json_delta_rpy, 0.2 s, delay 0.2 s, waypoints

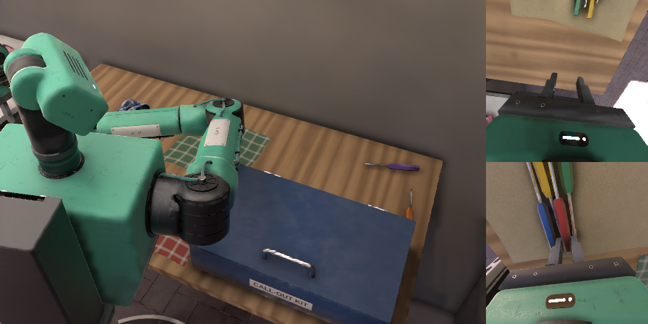R 402 149 26, 1 0 -100, 96 -27 1, 18. L 503 436 163, 0 0 -100, -96 27 0, 40. Base. Camera -495 -418 1041, 71 11 -69, 16 -99 1

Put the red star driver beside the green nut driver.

{"right": {"position": {"x": 0.1, "y": -0.2, "z": -0.6}, "rotation": {"roll": -0.2, "pitch": -0.1, "yaw": 0.4}, "grip": 0.08}, "left": {"position": {"x": 0.0, "y": 0.5, "z": 0.1}, "rotation": {"roll": -0.1, "pitch": 0.1, "yaw": 0.1}}, "base": {"forward": -0.2, "left": 0.0, "turn_left": 0.0}}
